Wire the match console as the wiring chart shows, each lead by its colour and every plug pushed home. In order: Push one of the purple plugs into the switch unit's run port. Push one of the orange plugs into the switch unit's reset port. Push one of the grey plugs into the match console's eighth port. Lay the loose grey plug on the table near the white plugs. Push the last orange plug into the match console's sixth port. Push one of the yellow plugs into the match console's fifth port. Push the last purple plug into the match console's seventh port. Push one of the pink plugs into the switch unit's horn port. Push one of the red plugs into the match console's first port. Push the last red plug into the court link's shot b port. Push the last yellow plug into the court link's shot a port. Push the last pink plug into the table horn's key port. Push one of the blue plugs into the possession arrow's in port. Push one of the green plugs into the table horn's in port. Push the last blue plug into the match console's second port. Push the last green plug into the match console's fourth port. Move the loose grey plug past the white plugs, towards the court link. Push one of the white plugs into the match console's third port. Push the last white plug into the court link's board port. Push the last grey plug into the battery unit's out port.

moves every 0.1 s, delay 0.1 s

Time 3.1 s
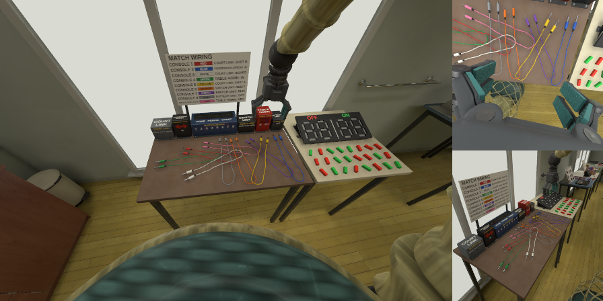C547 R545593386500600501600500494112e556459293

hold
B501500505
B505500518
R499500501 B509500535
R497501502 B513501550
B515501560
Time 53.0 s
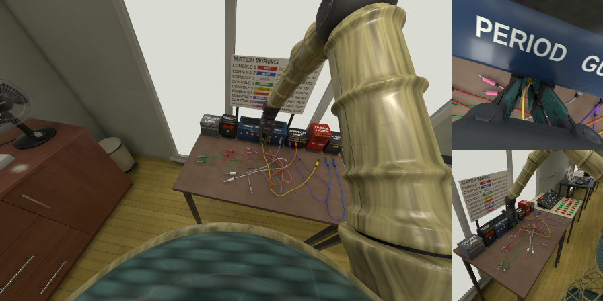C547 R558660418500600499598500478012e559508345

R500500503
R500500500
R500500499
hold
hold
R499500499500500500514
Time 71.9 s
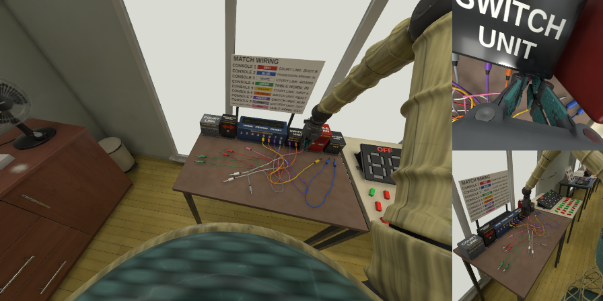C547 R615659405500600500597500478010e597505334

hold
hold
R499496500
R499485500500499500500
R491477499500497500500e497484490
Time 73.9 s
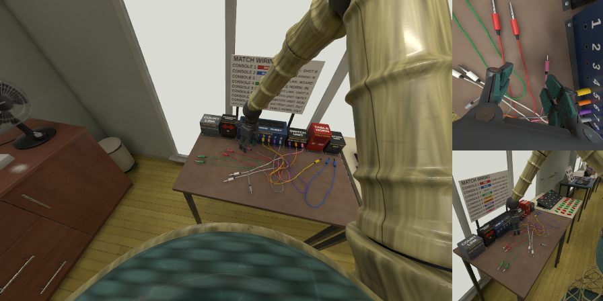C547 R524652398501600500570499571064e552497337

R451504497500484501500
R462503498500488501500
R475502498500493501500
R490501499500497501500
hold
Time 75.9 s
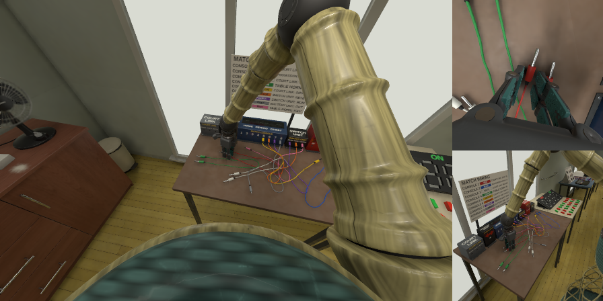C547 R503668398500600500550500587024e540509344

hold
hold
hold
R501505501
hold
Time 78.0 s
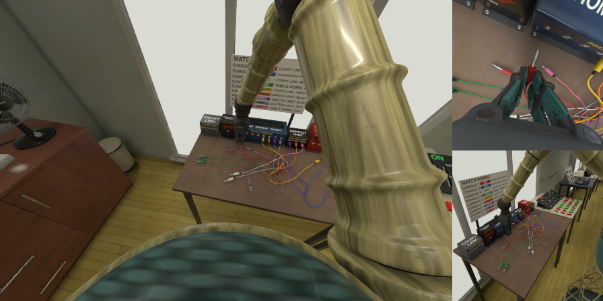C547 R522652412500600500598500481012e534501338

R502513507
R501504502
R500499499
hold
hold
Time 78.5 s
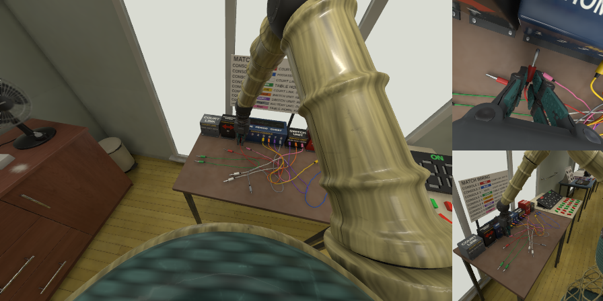C547 R523656413501600500598499478012e533504340

R498505504
R496509508
R497508509
R500505510
R502502510
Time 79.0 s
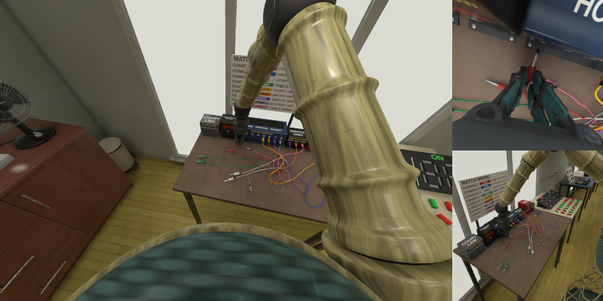C547 R522659417501600500598499478012e533508342

R502500509501500501500
R501499506
hold
hold
hold
R501500507500500500500
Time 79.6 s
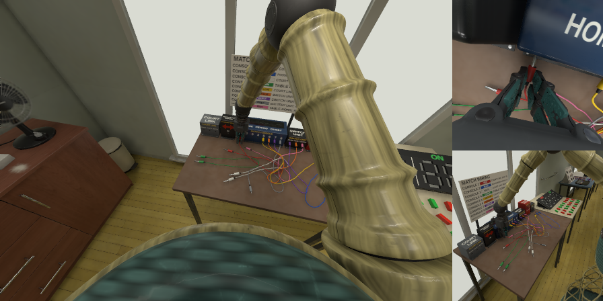C547 R522659420500600500598500478012e534510343

R503500514
R503500518
R503500517
R503500513
R501500507
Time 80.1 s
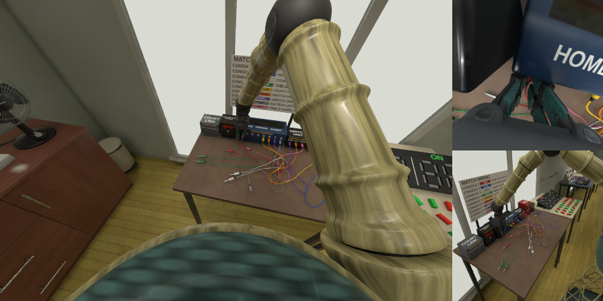C547 R524659426500600499597500478012e535514346

R500500502
R499500499
hold
hold
R499499499500500500515
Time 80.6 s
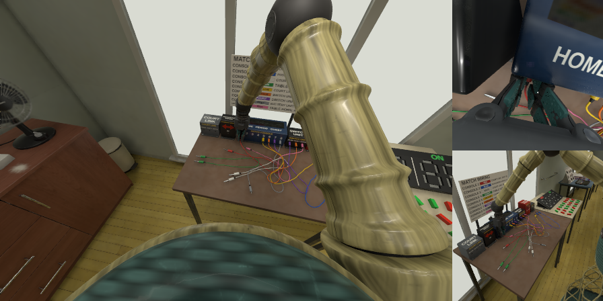C547 R524659425500600500597500478012e535513345

R499499499500500500511
hold
hold
R500498500
R500489499
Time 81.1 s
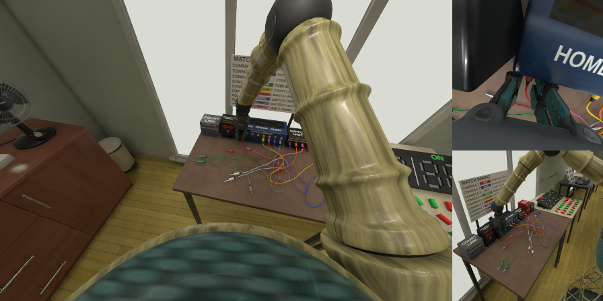C547 R523659425500600500597500478023e535513345

R499480498500497500500
R496481493500487500500
R493489487500476500500e514487495
R491496484500469500500
R489500482499465500540
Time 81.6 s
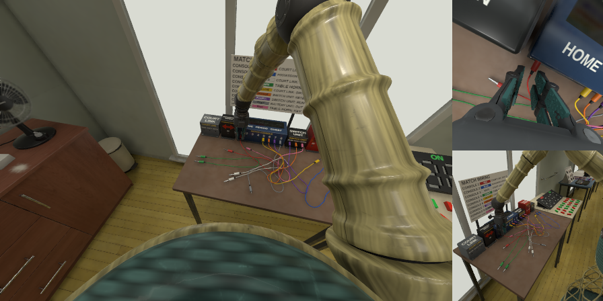C547 R521652420500600501600500510023e539505341

R488502481499464500540
R488502481500464500539
R488502481500464501500
R488502481499464501500
R490502482499467500500
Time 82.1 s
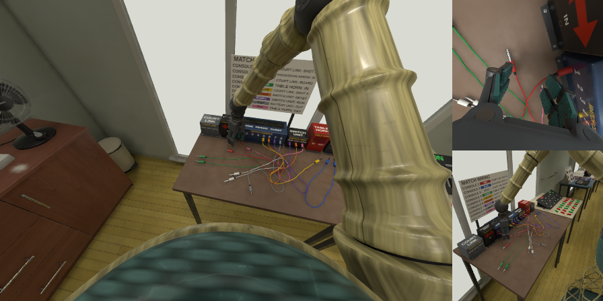C547 R514653410500600500570500571064e547503341

R491502484500471500500
R492501488500477500500
R494501491500484500500
R497501496500492500500
hold
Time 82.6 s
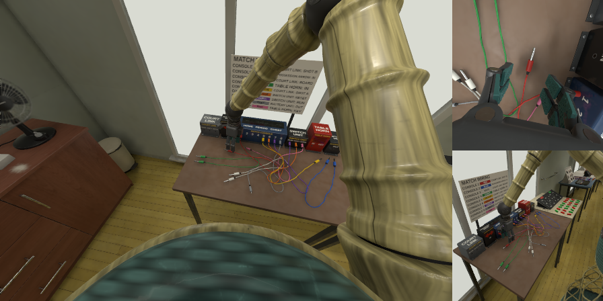C547 R510654404500600501539499592064e550502341

hold
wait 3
R501500499
hold
hold
hold
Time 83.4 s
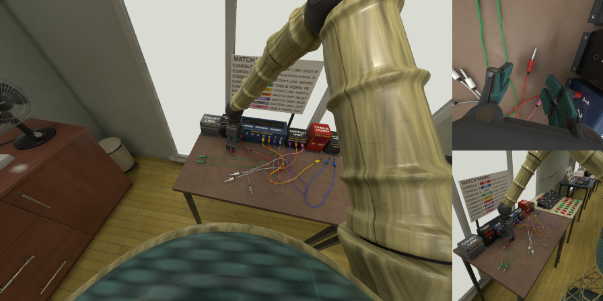C547 R511654404500600500539499592064e551502341

R500507501500499500460
R500516501
R500520501499499500500
R500520501
R500518501500499500500
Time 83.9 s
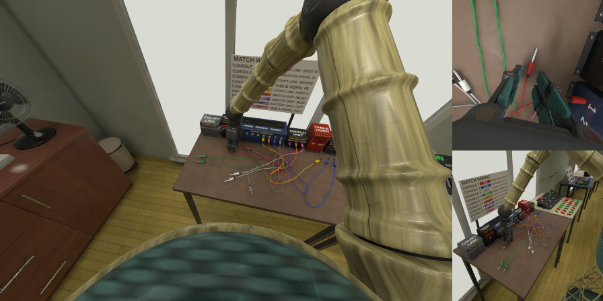C547 R511661404500600499537500593024e550508344

R500517500
R500514499
R500510499
R500506500
R500504500
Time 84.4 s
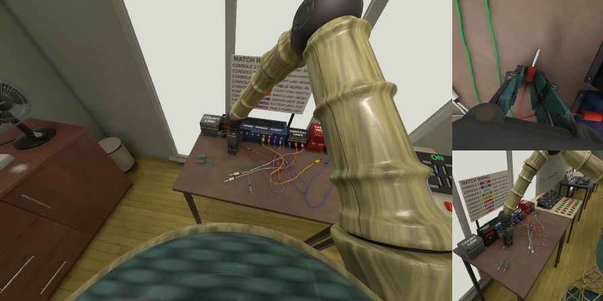C547 R511668405500600500537500593024e548513347

hold
R499503499500500500500
R500503500500500500490
R500503500500500500490
R499503500499500500490
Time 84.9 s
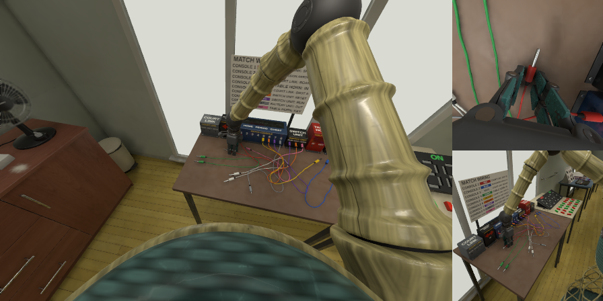C547 R511669405500600501537500593019e549513347

R499502499499500500486
hold
hold
hold
hold
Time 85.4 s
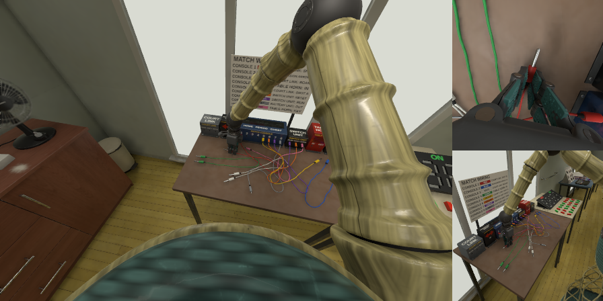C547 R511669405500600500537500593012e549513347

R499488499
R498474500500502500500
R492461504500511500500
R484459507500520499500
R476470511499530499500
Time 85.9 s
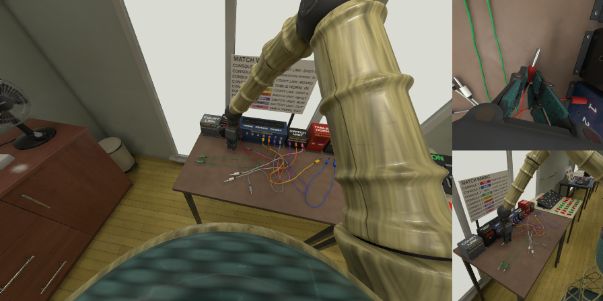C547 R507654406500600501551500586012e546503341

R471486514499536500500
R470495516500538500500
R470498515501539500500
R470499514501539500500e471511500
R470500514500539500500e487515506
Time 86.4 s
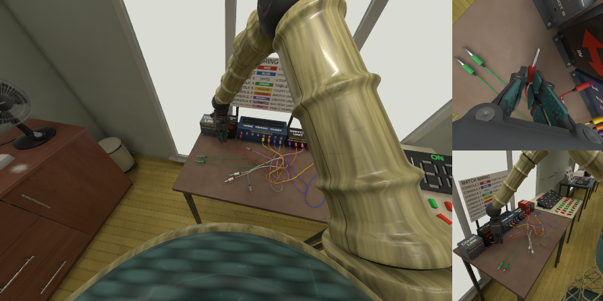C547 R491650414500600500595500530012e527506339

R472503515500538500500e494517509
R474505515501535500500e496519510
R483512514501524500500e501522513
R493518513500512500500e506523514
R499514509e506515509
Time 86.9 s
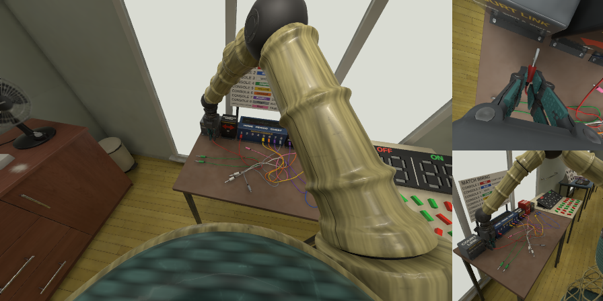C547 R481655422500600499598500479012e525517345

Re503505503
R500499499501500500500
hold
hold
R500501501
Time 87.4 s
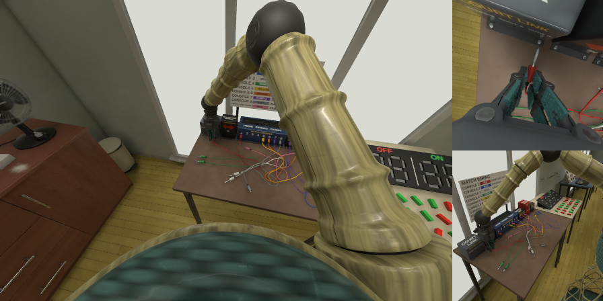C547 R481657423500600500598500478012e525518346

R498504503
R496508506500501500500
R497508509
R500504510
R501501510
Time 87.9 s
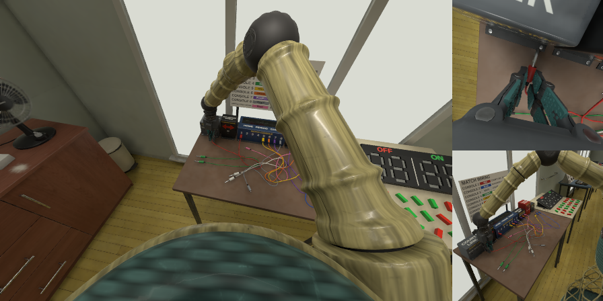C547 R480660426500600499597500477012e525523348

R502500511
R502500513
R504500517
R504499517
R503499516
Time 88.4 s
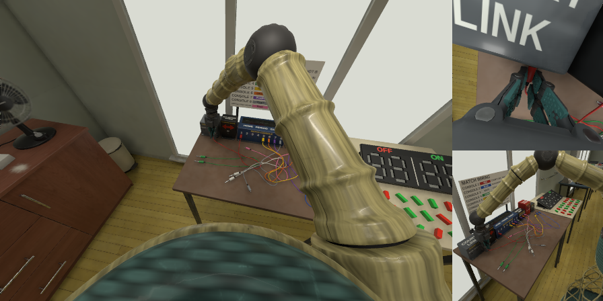C547 R481660433500600499597500477012e526528351

R503499513
hold
R500499502
R499499498
hold
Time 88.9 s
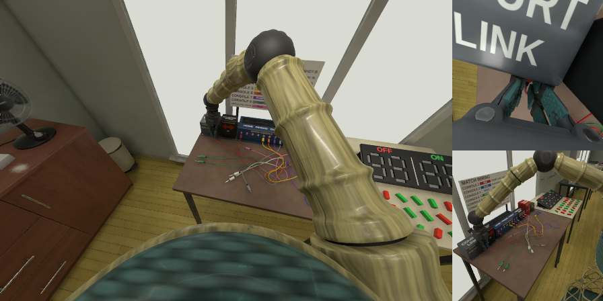C547 R482660435500600500597500477012e526529350

hold
R500499498500500500515
R500499498500500500511
hold
hold
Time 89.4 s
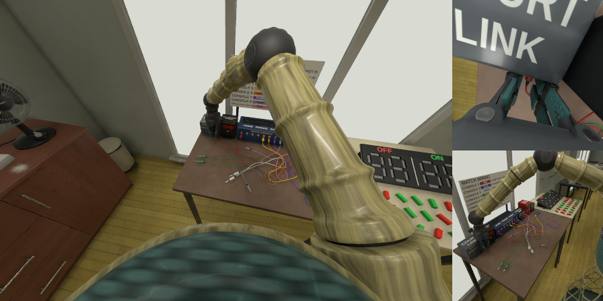C547 R482660435500600500597500477023e526529351

R500498500
R500488500
R504478498
R522479492500504500500e517475493
R541486485500507500500e526471492
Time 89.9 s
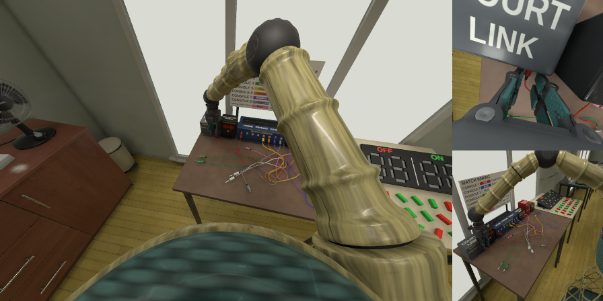C547 R486653433500600500597500475023e529522348

R554493482500509500500e531470491
R559496480500510500540
R561497479500510500540
R561497478499510500540
R560497479499510499527
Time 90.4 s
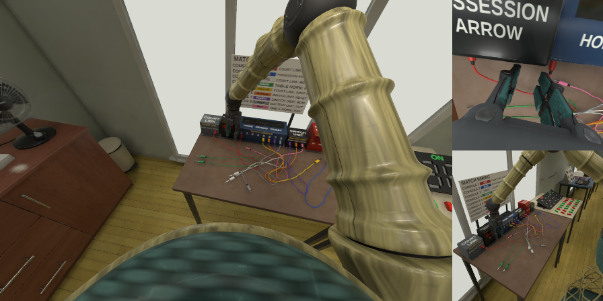C547 R517650422499600501591501458062e546507343

R560497480499511499500
R560498479499510500500e535484490
R561499479500510500500e537486490
R562501479500510499500e534488490
R560501479499510499500
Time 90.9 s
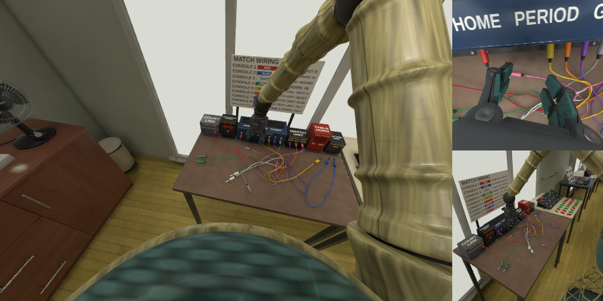C547 R550650411500600501581501441064e565498337

R559501479499510499500
R559502479500510500500
R560502479500511500500
R561503479499510499500
R559503480500510499500
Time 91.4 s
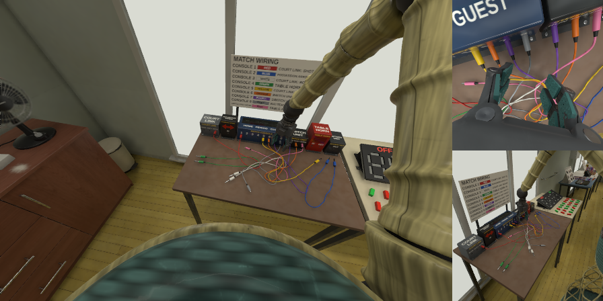C547 R583651399499600500568501427064e583494331

R559503479500510499500e536499487
R560502479500510499500
R560503479499510500500
R556503480499510500500
R551503482500509499500
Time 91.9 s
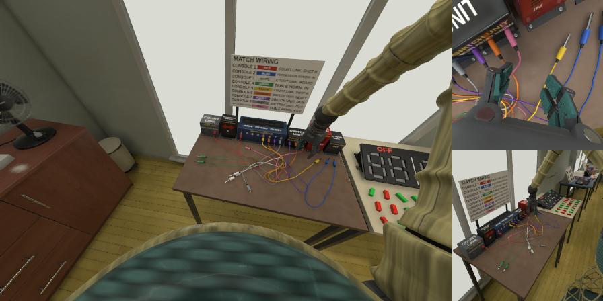C547 R616653388499600500553500415064e604494323

R539501486500507499500
R526501491500504499500
R513500496500502499500
R504500499
hold
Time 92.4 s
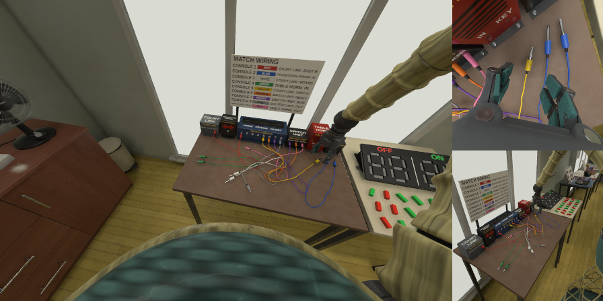C547 R629654383500600500546500411064e610495320

hold
R499508500500497500460
R499516500500495500500
R499520500500495500500
R499520500500496500500
